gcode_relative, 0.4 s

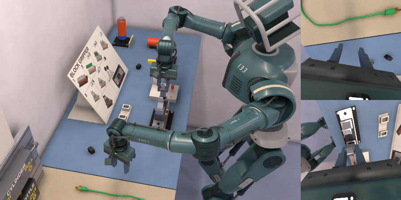R 410 -28 204, 0 0 -100, 98 -21 0, 23. L 581 299 91, -1 0 -100, 83 -56 -1, 46. Base. Camera 498 1096 1161, -2 -74 -67, -100 2 2

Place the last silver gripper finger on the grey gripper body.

T1 G91 G1 X-0.5 Y0.9 Z-10.7 A0.0 B0.0 C0.0 S0.3
